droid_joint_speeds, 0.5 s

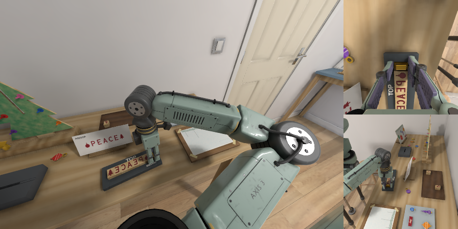R joints 83 102 -63 138 118 -98 -35, 506 -52 35, 0 0 -100, -100 -9 0, 35. Torso joints 524. Base. Camera 236 -31 445, 73 -28 -63, -36 -93 0

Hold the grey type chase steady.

[0.01, 0.04, 0.06, -0.03, 0.06, -0.02, -0.02, 0.70, 0.002, 0.000, 0.000, 0.000]
